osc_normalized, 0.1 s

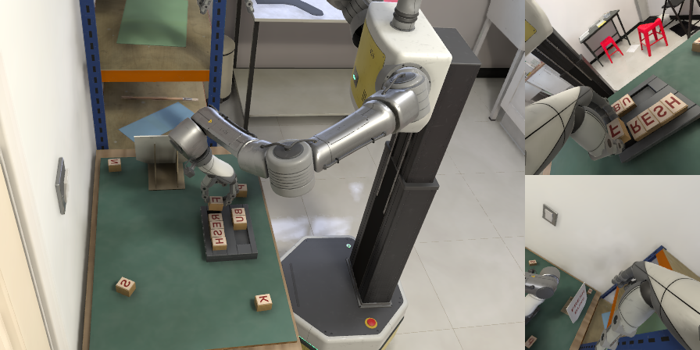R 536 2 567, 0 0 -100, 100 0 0, 104, tips 9 -10 133, 25 112 135, 7 113 135, -11 113 131. L 550 217 92, 10 0 -99, 99 6 10, 33, tips 14 -25 134, 26 -74 136, 7 -74 136, -11 -47 60. Base. Camera 665 1360 1223, -15 -73 -66, -99 11 10

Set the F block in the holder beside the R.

[0.000, 0.000, 0.000, 0.000, 0.000, 0.000, -1.00, 0.000, 0.000, 0.000, 0.000, 0.000, 0.000, 0.000, 0.000, 0.000, 0.000, 0.000, 0.000, 0.006, -0.002, 0.000, 0.000, 0.000, 0.000, 0.65, 0.000, 0.000, 0.000, 0.000, 0.000, 0.000, 0.000, 0.000, 0.000, 0.000, 0.000, 0.000, 0.000, 0.000, 0.000]
